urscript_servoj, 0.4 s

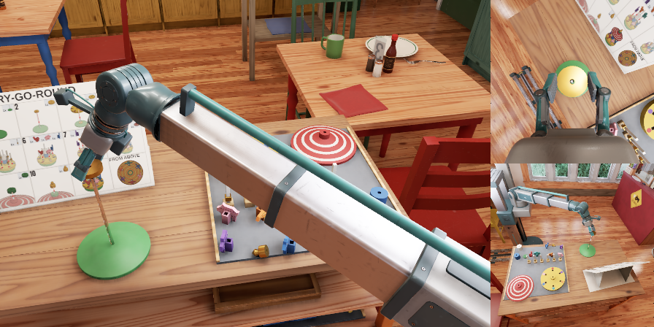R joints 46 102 170 192 10 -70 -18, 723 -633 1115, 48 -26 -84, -47 -88 1, 50. Torso joints 643. Base. Camera 526 73 1649, -13 -77 -63, -98 18 -1
servoj([0.7943, 1.7830, 0.170, 0.192, 0.1688, -1.2284, -0.3161])
rq_move(123)
set_torso([0.643])
set_base([0.000, 0.000, 0.0000])

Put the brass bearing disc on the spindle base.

servoj([0.7926, 1.7694, 0.168, 0.191, 0.1690, -1.2139, -0.3169])
rq_move(147)
set_base([0.000, 0.000, -0.0001])
